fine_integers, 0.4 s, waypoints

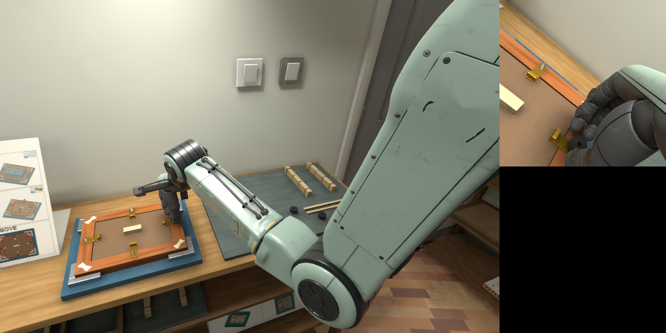R 595 106 73, 0 0 -100, 99 -11 0, 22, tips 18 33 150, 31 75 150, 8 74 150, -13 51 67. Base. Camera 6 258 588, 71 -48 -52, -53 -85 5
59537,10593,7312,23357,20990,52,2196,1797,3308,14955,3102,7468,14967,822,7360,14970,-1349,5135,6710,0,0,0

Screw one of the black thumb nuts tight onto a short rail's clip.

62800,11282,7360,23327,20997,61,2673,1948,3367,14762,3101,8002,14966,822,7995,14970,-1347,4971,7370,3,0,2
